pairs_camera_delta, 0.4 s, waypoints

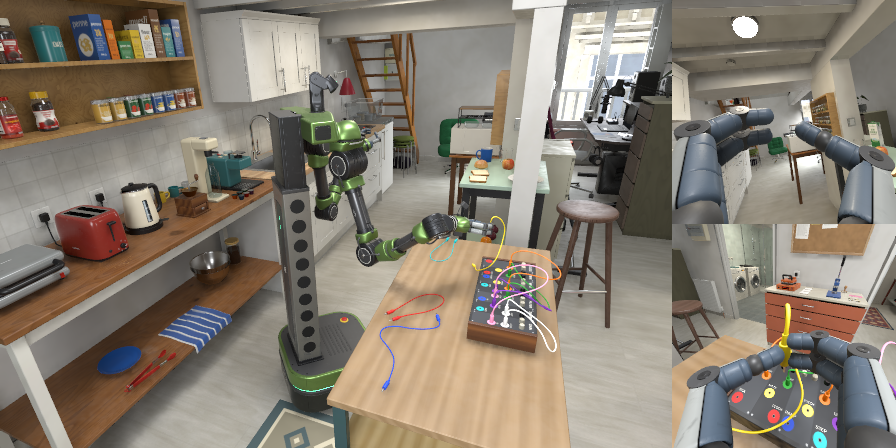R 569 11 1477, 99 10 2, -1 26 -97, 2, tips 0 -8 126, 12 11 131, -12 10 131. L 215 -537 2331, 46 -77 45, 88 33 -33, 21, tips 0 20 130, 12 -18 131, -12 -18 131. Base. Camera 877, -5 -92 -39

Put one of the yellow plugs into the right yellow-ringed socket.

R: position x=-22 y=-89 z=+26 rotation rx=-0.8 ry=-12.2 rz=-2.9 grip=-2 thumb thumb_x=+0 thumb_y=+13 thumb_z=-9 index index_x=+0 index_y=-13 index_z=-8 middle middle_x=+0 middle_y=-14 middle_z=-9 | L: position x=+0 y=+0 z=+0 rotation rx=+0.1 ry=+0.0 rz=-0.1 grip=+1 thumb thumb_x=+0 thumb_y=+0 thumb_z=+0 index index_x=+0 index_y=-1 index_z=+0 middle middle_x=+0 middle_y=-1 middle_z=+0 | base forward=+0 left=+0 turn_left=+0.0
